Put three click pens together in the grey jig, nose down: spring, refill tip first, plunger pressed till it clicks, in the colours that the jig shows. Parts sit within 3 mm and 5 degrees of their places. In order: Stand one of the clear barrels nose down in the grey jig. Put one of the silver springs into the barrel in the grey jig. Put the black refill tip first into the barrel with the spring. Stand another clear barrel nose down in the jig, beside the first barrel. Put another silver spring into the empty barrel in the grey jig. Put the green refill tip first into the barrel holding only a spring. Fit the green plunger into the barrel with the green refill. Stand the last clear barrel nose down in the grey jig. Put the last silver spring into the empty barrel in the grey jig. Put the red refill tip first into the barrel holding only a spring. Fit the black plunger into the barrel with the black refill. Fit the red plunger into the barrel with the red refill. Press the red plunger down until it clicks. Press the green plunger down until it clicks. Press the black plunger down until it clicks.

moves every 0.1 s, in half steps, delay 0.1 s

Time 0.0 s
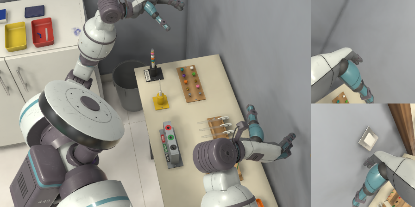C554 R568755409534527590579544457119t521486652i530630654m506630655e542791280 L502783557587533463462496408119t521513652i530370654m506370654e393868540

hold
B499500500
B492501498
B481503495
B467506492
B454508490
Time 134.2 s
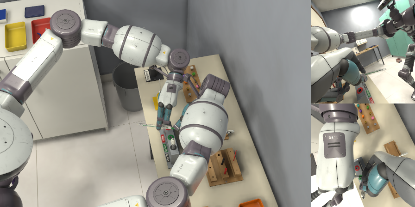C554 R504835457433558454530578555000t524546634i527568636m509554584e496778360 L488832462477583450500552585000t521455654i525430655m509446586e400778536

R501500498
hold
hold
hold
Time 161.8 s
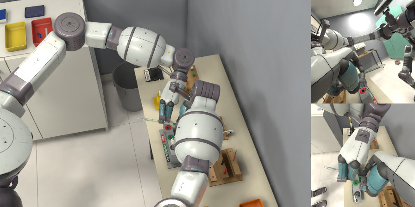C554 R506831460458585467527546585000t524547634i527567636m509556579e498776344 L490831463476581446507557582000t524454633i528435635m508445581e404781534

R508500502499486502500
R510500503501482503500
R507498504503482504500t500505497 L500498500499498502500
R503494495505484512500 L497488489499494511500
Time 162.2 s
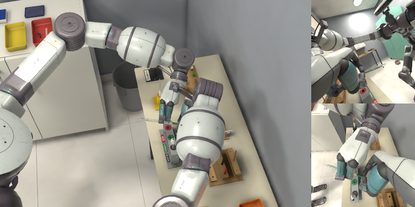C554 R508831460460584463517546587000t524547634i527567636m509556579e498778348 L490831463476580446507557582000t524454633i528435635m508445581e404781534

R497490485509486521500e504520493 L493478478499488522500
R493488478512486524500e506528485 L494472474499486527500
R493486478513486527500e505532487 L494470474498484529500
R492488482513488527500 L494470474497484528500
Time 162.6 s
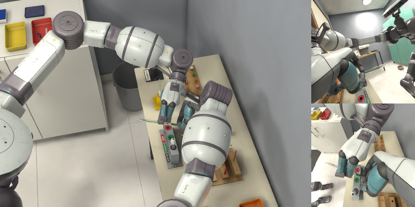C554 R506829456451580465501540591000t524547633i527567636m509556579e499783345 L488826458468575443490557581000t524454633i528435635m508445581e402779535

R491488484512488529500 L494472474497484528500
R491490484512490529500 L494472474498484529500
R490488481512490529500 L495472475498484529500e489480503
R491488479512490529500 L495472475497486528500e489482503
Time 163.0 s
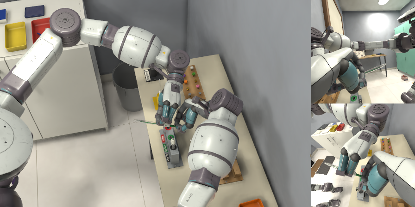C554 R504826453439572468487531594000t524547633i527567636m509556579e499791343 L487819453460567438469554578000t524454633i528435635m508445581e400775535

R488488480511490531500 L495472475497486528500e487484502
R488490480511492531500 L495472475498484529500e489484503
R487488482511492531500 L495472475498484529500
R487486482511492531500 L495470475497484528500
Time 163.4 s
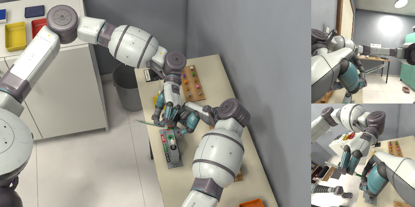C554 R501823449427561469476519595000t524547633i527567636m509556579e499799342 L486813447454558432451547573000t524454633i528435635m508445581e398772536

R485488481508492532500 L495474475497484528500
R485488481508494532500 L497474476497484528500
R487488482506496531500 L498476478497486526500
R491494486505498521500 L499484486499490518500
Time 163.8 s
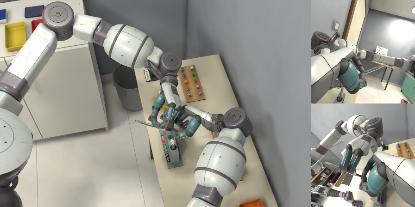C554 R497820445417547469469507595000t524547633i527567636m509556579e499808340 L485807442451547426436538567000t524454633i528435635m508445581e395769537

hold
hold
hold
hold
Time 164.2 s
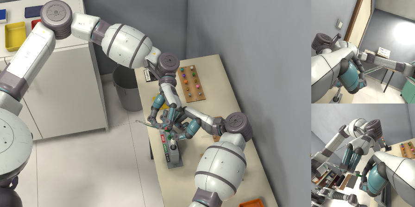C554 R497819444415544470468505595000t524547633i527567636m509556579e498809340 L485806441451545425433535565000t524454633i528435635m508445581e394768537

hold
Lt502496498
hold
hold
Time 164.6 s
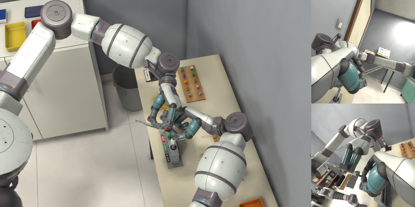C554 R497819444415544470468505595000t524547633i527567636m509556579e498809340 L485806441451545425433535565000t524454634i528435635m508445581e394768537

R502502501
R505506503
R506508501e502496505
R508506502499498497500 L500500500499500497500
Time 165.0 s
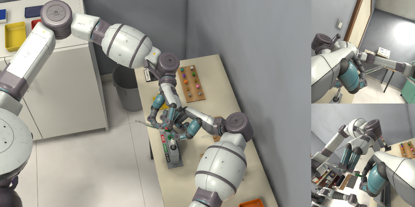C554 R498820445415544470468505595000t524547633i527567636m509556579e498809341 L485806441451545425433535565000t524454634i528435635m508445581e394768537

R514492508499498488500 L503494506499500488500
R520480513501498478500 L506490510501498478500
R523470517503498470500 L509488514502498471500e488498505
R521470516503498470500 L509488514503498470500
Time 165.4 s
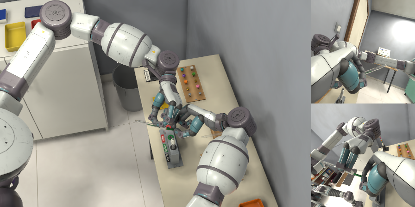C554 R502818447422554469468508594000t524547633i527567636m509556579e499802344 L486805443458552425438544565000t525454633i528435635m508445581e392769538

R522470514503498470500 L511488513503498470500
R522474514503498470500 L513490514503498470500
R521472516503496470500e498444512 L513492514502498471500
R520470518503496470500 L510492515502496471500
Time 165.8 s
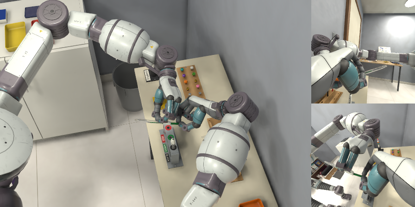C554 R507813450436570468469514594000t524547633i527567636m509556579e499792347 L489803446471561426448555565000t525454633i528435635m508445581e390770539

R518468517503498470500 L510492515502496471500
R518470517501498469500 L510490515503498470500
R517470514501498469500 L514492512503498470500
R517470516503498470500 L514492512501498469500
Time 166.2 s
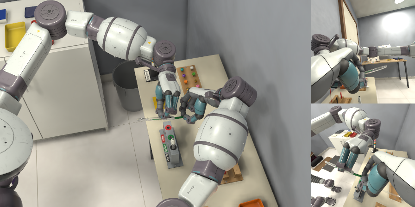C554 R511807453453582468471519594000t524547633i527567636m509556579e498782350 L492802448486566427459564565000t525453633i528435635m508445581e387772541

R517470516503498470500 L513492514500498470500
R517470516503498470500e494452503 L513492514502498471500e490504506
R515470515503498470500e493452501 L515492515502498471500
R513472514503498470500e493458501 L514492512502498471500
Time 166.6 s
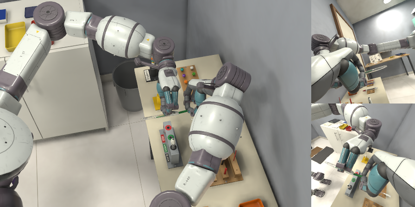C554 R515801456471591469474524594000t524547633i527567636m509556579e497773351 L496800451502568427472570565000t525453633i528435635m508445581e386774542

R509482509501498480500e496474500 L510496507501498482500
hold
hold
hold
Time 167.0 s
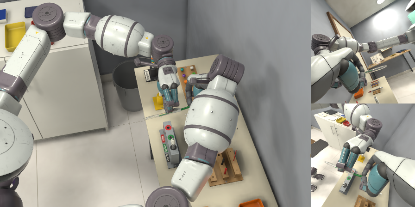C554 R517799458480593469475525593000t524547633i527567636m509556579e496770351 L497800452508568427477572565000t525453633i528435635m508445581e385776542

hold
R498500499
hold
L500502500
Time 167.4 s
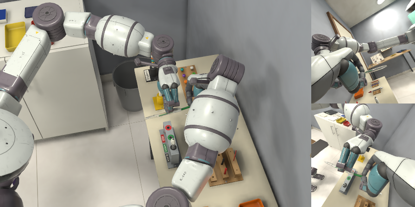C554 R517799457480593469475525594000t524547633i527567636m509556579e496770351 L497799452508568427477572565000t525453633i528435635m508445581e385775542

Lt500497499
hold
R500500500500502500500
R501498498501504498500
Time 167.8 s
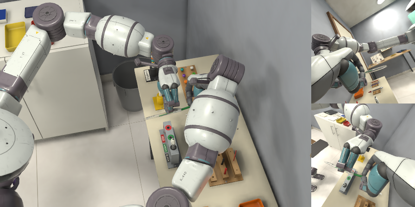C554 R517799457479593469475525594000t524547633i527567636m509556579e496770351 L497800452508568427477572565000t525453633i528435635m508445581e385776542

R503496495501508498500
R501496494501508498500
R500498496503506499500
hold
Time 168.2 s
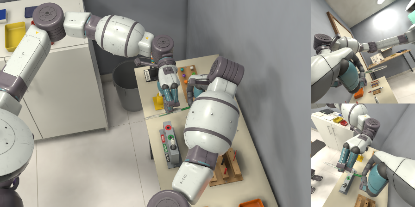C554 R517799456479594471480525595000t524547633i527567636m509556579e497769348 L497800452508568427477572565000t525453633i528435635m508445581e385776542

hold
R500500500
hold
hold
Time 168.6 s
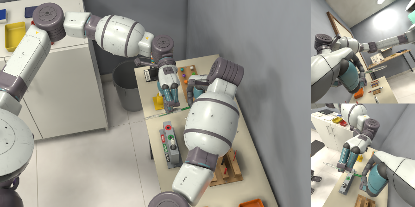C554 R517799456479594472481524595000t524547633i527567636m509556579e497769347 L497800452508568427477572565000t525453633i528435635m508445581e385776542

hold
Rt500505499
hold
hold
R501500498499504502500
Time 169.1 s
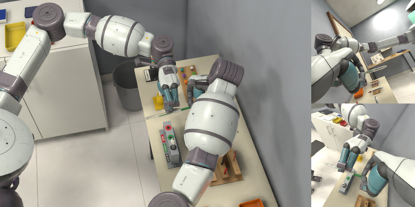C554 R517799456479594472481524595000t524547634i527568636m509556579e497769347 L497800452508568427477572565000t525453633i528435635m508445581e385776542

R501502498498508504500
R502502496499512506500
R503504495499512506500
R503502495501512507500
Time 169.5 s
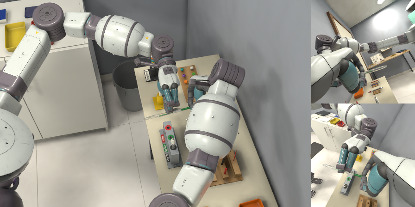C554 R517799456475593473486524596000t524547634i527568636m509556579e497770347 L497800452508568427477572565000t525453633i528435635m508445581e385776542

R502502496500510504500
R501502498501506503500
hold
hold
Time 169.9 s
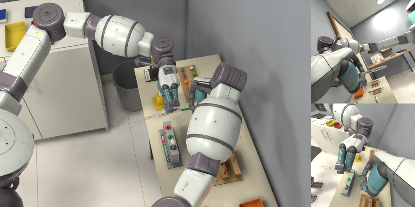C554 R517799455470592474490524597000t524547634i527568636m509556579e497771344 L497800452508568427477572565000t525453633i528435635m508445581e385776542

hold
hold
R498500499499502502500
R498502499498502504500
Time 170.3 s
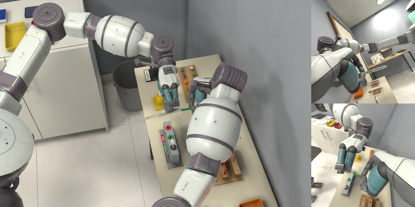C554 R517799455470592474491524597000t524547634i527568636m509556579e497771344 L497800452508568427477572565000t525453633i528435635m508445581e385776542

R498502499500502504500
R498502499500502504500
hold
hold
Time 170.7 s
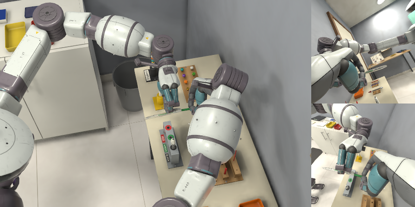C554 R517800455467591474491524597000t524547634i527568636m509556579e497772344 L497800452508568427477572565000t525453633i528435635m508445581e385776542

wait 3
R500502500499502502500
R501502498500504504500
R501502498499504506500
R501502498
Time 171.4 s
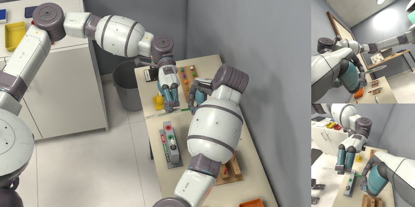C554 R517800455465590475493524597000t524547634i527568636m509556579e498773344 L497800452508568427477572565000t525453633i528435635m508445581e385776542

R500502500499502502500 Li501504498
hold
hold
Lt500498500
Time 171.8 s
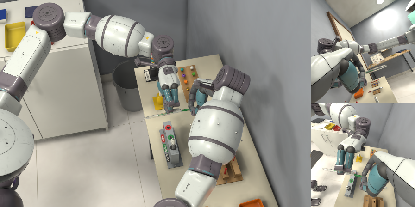C554 R517800455463590475493525597000t524547634i527568636m509556579e498773344 L497800452508568427477572565000t525453633i528435636m508445581e385776542

hold
Lt499499500i500503498m500500501
Lm500500502
hold
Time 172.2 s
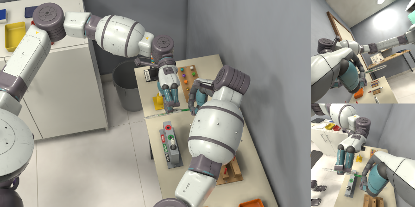C554 R517800455464590475493525597000t524547634i527568636m509556579e498773344 L497800452508568427477572565000t524453633i528436636m508445582e385776542

Lm500501502
Lm500501502
Li500502498m500500502
Lt500499500
R502500501 Lm500500501
R504500500 Lt500499499i500502499m500500501
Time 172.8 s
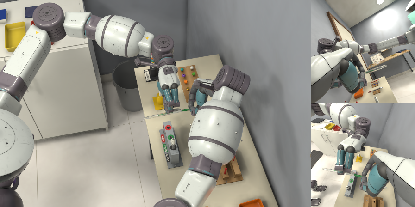C554 R517800455464590475493525597000t524547634i527568636m509556579e498773345 L497800452508568427477572565000t524453633i528435635m508445585e385776542

R504500500
R504500500
hold
hold
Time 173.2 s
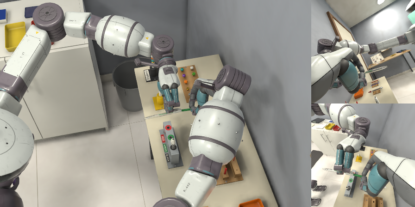C554 R518800455463590475493525597000t524547634i527568636m509556579e498773345 L497800452508568427477572565000t524453633i528435635m508446586e385776542

hold
R497500501
R494500499e500496496
R492500498e498492490
R490500497
